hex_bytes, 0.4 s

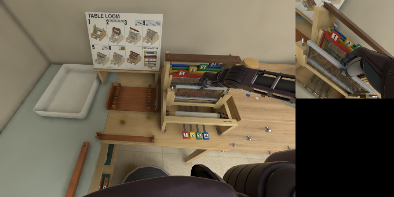R 264 483 397, -13 99 2, 0 -2 100, 5, tips 13 29 105, 21 47 105, 5 46 106, -9 36 47, -18 35 43. Base. Head -10 56. Camera 1486, 0 83 56, 100 0 0

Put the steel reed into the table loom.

7D47F698B800800800FFF800800800800800800800800800800800800800800800800800800800800
